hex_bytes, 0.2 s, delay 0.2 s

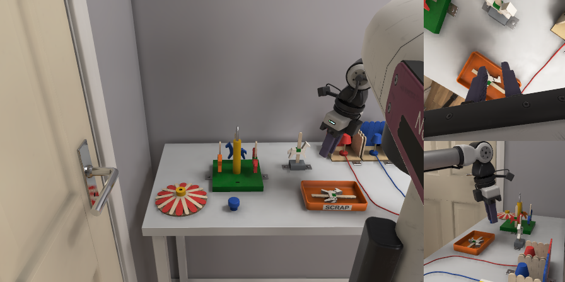R 298 470 798, -20 97 12, 72 6 69, 25. Camera 1383, -1 48 88, 100 2 0

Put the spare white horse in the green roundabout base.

8EF8027DE78E7F89A8BFF
